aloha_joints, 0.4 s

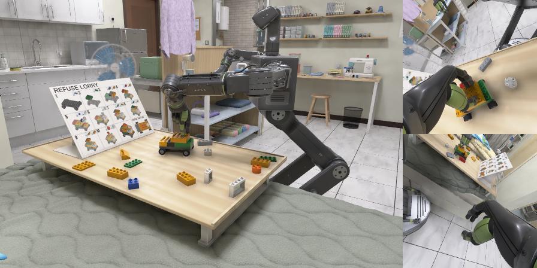R joints 78 122 -66 135 126 -66 -39, 234 -354 281, 0 0 -100, 64 77 0, 31, tips 15 24 125, 23 70 126, 6 70 125, -10 40 67, -22 39 60. L joints 95 68 -99 87 129 -82 -86, 426 331 201, 0 0 -100, 18 98 0, 29, tips 15 -25 124, 24 -69 125, 6 -69 125, -10 -40 66, -22 -39 60. Torso joints 305. Base. Camera 359 1440 529, 0 -96 -29, -100 0 0
[1.666, 1.184, -1.733, 1.511, 2.254, -1.429, -1.498, 0.30, 0.015, -0.025, 0.124, 0.024, -0.069, 0.125, 0.006, -0.069, 0.125, -0.010, -0.040, 0.066, -0.022, -0.039, 0.060, 1.369, 2.121, -1.154, 2.350, 2.205, -1.148, -0.679, 0.32, 0.015, 0.024, 0.125, 0.023, 0.070, 0.126, 0.006, 0.070, 0.125, -0.010, 0.040, 0.067, -0.022, 0.039, 0.060, 0.305, 0.000, 0.000, 0.000]

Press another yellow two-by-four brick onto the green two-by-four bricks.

[1.711, 1.190, -1.738, 1.520, 2.262, -1.453, -1.475, 0.34, 0.015, -0.023, 0.124, 0.024, -0.071, 0.126, 0.006, -0.070, 0.125, -0.010, -0.041, 0.066, -0.021, -0.039, 0.059, 1.372, 2.126, -1.154, 2.349, 2.209, -1.150, -0.684, 0.32, 0.015, 0.023, 0.125, 0.023, 0.069, 0.125, 0.006, 0.069, 0.126, -0.010, 0.040, 0.067, -0.021, 0.039, 0.060, 0.304, 0.000, 0.000, 0.000]
